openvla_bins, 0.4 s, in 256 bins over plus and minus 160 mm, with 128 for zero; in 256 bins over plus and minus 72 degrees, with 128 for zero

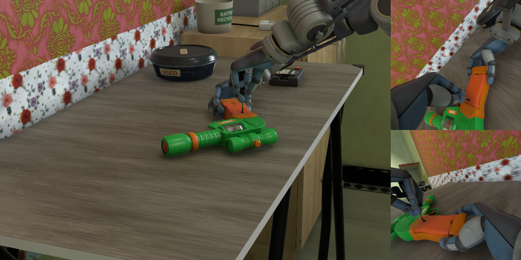R 82 -43 1418, 10 72 -69, -100 5 -8, 42, tips 12 10 105, 20 65 105, 5 65 106, -9 36 47. L 101 -69 1337, -10 90 42, 93 24 -29, 0, tips 12 -37 105, 20 -42 105, 6 -41 104, -8 -37 47. Camera 446, -2 -94 -33

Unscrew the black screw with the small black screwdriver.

128 128 128 128 128 128 85 129 133 127 128 125 128 128 126 127 128 128 128 127 127 128 126 93 116 0 128 128 128 128 128 128 128 128 128 128 128 128
